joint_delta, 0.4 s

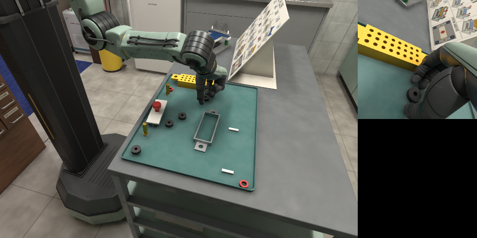R joints 11 18 83 37 -96 -80, 585 27 903, -1 0 -100, 26 97 0, 39, tips 19 27 149, 31 85 150, 8 85 150, -13 48 80. Torso joints 768. Camera 703 -604 1370, -24 70 -68, 94 34 1

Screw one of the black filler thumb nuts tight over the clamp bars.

R500499499500502498496t500504500i500498500m500496500r500500499
